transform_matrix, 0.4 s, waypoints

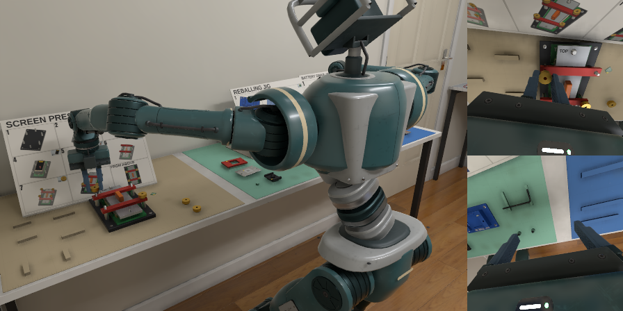R 417 -418 140, -1 1 -100, 0 -100 -1, 110. L 530 512 77, 0 0 -100, -20 -98 0, 24. Base. Camera -516 714 564, 77 -52 -37, -57 -82 -2
right matrix: 1.000 0.001 -0.009 0.417 0.001 -1.000 0.006 -0.418 -0.009 -0.006 -1.000 0.140; gripper: 0.110
left matrix: 0.980 -0.197 0.003 0.530 -0.197 -0.980 0.001 0.512 0.003 -0.002 -1.000 0.077; gripper: 0.024
base: 0.000 0.000 0.000

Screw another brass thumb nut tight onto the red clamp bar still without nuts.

right matrix: 1.000 0.001 -0.009 0.417 0.001 -1.000 0.006 -0.418 -0.009 -0.006 -1.000 0.139
left matrix: 0.981 -0.196 0.004 0.530 -0.196 -0.981 0.001 0.512 0.003 -0.001 -1.000 0.066; gripper: 0.000
